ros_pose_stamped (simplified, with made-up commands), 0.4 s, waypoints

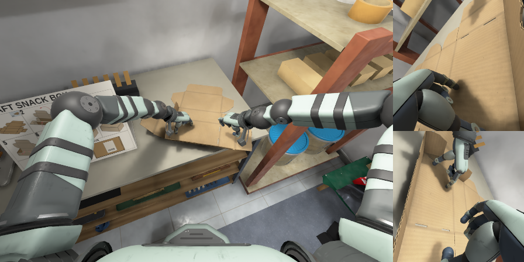R 531 -134 91, 8 -3 -100, 72 70 3, 30, tips 13 10 91, 13 69 92, 5 37 63, -9 33 55. L 597 58 14, 0 1 -100, -54 84 0, 49, tips 13 3 105, 13 -80 105, 5 -37 62, -9 -34 55. Base. Head 0 55. Camera 128 -1 669, 57 0 -82, 0 -100 0
right_pose: {position: {x: 0.5310, y: -0.1338, z: 0.0906}, orientation: {x: 0.390, y: 0.920, z: -0.001, w: 0.043}}
right_gripper: {position: 0.0297}
right_thumb: {thumb_x: 0.0129, thumb_y: 0.0104, thumb_z: 0.0910}
right_index: {index_x: 0.0128, index_y: 0.0686, index_z: 0.0918}
right_middle: {middle_x: 0.0053, middle_y: 0.0369, middle_z: 0.0627}
right_ring: {ring_x: -0.0086, ring_y: 0.0334, ring_z: 0.0555}
left_pose: {position: {x: 0.5974, y: 0.0577, z: 0.0141}, orientation: {x: -0.279, y: 0.960, z: 0.003, w: 0.002}}
left_gripper: {position: 0.0494}
left_thumb: {thumb_x: 0.0130, thumb_y: 0.0035, thumb_z: 0.1047}
left_index: {index_x: 0.0128, index_y: -0.0803, index_z: 0.1053}
left_middle: {middle_x: 0.0053, middle_y: -0.0367, middle_z: 0.0619}
left_ring: {ring_x: -0.0087, ring_y: -0.0339, ring_z: 0.0553}
base: {forward: 0.0000, left: 0.0000, turn_left: 0.000}
head: {pan: -0.002, tilt: 0.962}

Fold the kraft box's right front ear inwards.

right_pose: {position: {x: 0.4830, y: -0.1214, z: 0.0904}, orientation: {x: 0.521, y: 0.851, z: -0.002, w: 0.064}}
right_gripper: {position: 0.0284}
right_thumb: {thumb_x: 0.0129, thumb_y: 0.0105, thumb_z: 0.0899}
right_index: {index_x: 0.0128, index_y: 0.0677, index_z: 0.0912}
right_middle: {middle_x: 0.0054, middle_y: 0.0369, middle_z: 0.0617}
right_ring: {ring_x: -0.0086, ring_y: 0.0344, ring_z: 0.0550}
left_pose: {position: {x: 0.5962, y: 0.0577, z: 0.0044}, orientation: {x: -0.282, y: 0.959, z: 0.002, w: 0.003}}
left_gripper: {position: 0.0316}
left_thumb: {thumb_x: 0.0129, thumb_y: -0.0116, thumb_z: 0.1065}
left_index: {index_x: 0.0136, index_y: -0.0645, index_z: 0.1063}
left_middle: {middle_x: 0.0053, middle_y: -0.0367, middle_z: 0.0594}
left_ring: {ring_x: -0.0087, ring_y: -0.0339, ring_z: 0.0534}
base: {forward: 0.0001, left: -0.0001, turn_left: 0.000}
